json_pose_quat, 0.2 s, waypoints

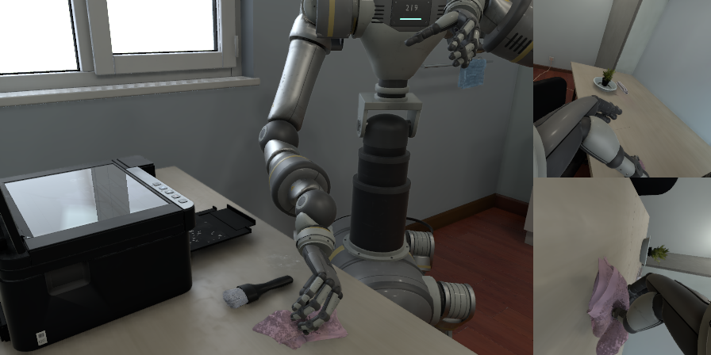R 672 -263 36, 54 -58 -61, 75 66 4, 0, tips 16 39 102, 20 52 106, 7 49 106, -10 41 102, -23 43 92. L 479 -52 433, 34 -82 -46, -90 -42 8, 81, tips 13 10 103, 18 -89 104, 3 -89 105, -11 -90 102, -24 -88 86. Camera 1235 -302 462, -95 -2 -33, -2 100 0
{"right": {"position": [0.672, -0.263, 0.036], "rotation": [0.407, 0.377, 0.815, -0.167], "gripper": 0.000, "thumb": [0.016, 0.039, 0.102], "index": [0.020, 0.052, 0.106], "middle": [0.007, 0.049, 0.106], "ring": [-0.010, 0.041, 0.102], "little": [-0.023, 0.043, 0.092]}, "left": {"position": [0.479, -0.052, 0.433], "rotation": [0.309, 0.732, -0.439, 0.420], "gripper": 0.081, "thumb": [0.013, 0.010, 0.103], "index": [0.018, -0.089, 0.104], "middle": [0.003, -0.089, 0.105], "ring": [-0.011, -0.090, 0.102], "little": [-0.024, -0.088, 0.086]}}

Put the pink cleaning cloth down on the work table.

{"right": {"position": [0.672, -0.265, 0.021], "rotation": [0.407, 0.378, 0.815, -0.167], "thumb": [0.019, 0.068, 0.081], "index": [0.016, 0.026, 0.094], "middle": [0.005, 0.035, 0.099], "ring": [-0.010, 0.042, 0.102], "little": [-0.024, 0.044, 0.092]}}
